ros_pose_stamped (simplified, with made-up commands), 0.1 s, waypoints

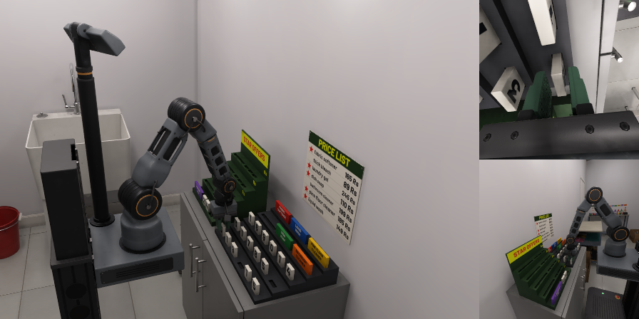R 386 88 60, 0 0 -100, -100 1 0, 25. Base. Camera -90 -1188 978, 35 84 -42, 93 -37 4
pose: {position: {x: 0.3856, y: 0.0884, z: 0.0596}, orientation: {x: 0.702, y: -0.712, z: -0.003, w: 0.000}}
gripper: {position: 0.0249}
base: {forward: 0.0000, left: 0.0000, turn_left: 0.000}

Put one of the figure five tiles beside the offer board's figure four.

pose: {position: {x: 0.3850, y: 0.0881, z: 0.0554}, orientation: {x: 0.702, y: -0.712, z: -0.003, w: 0.001}}
